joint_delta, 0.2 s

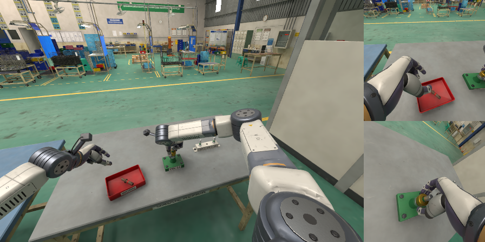R joints 83 57 -101 94 48 -84 110, 580 -412 93, 0 0 -100, 44 -90 0, 41, tips 14 18 125, 24 75 125, 6 75 125, -10 39 63, -22 40 58. L joints 77 14 -82 75 62 -43 68, 655 -117 188, -9 -57 -82, -98 18 -1, 22, tips 15 -21 124, 15 -73 126, 6 -43 74, -10 -40 66, -22 -39 60. Torso joints 760. Base. Camera 116 -60 645, 63 -58 -52, -67 -74 0

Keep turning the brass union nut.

R505591485557466717241501t500500500i500500500m500500500r500500501l500500502 L500500500500499500500500t500500500i500500500m500500500r500500500l500500500 B500500500
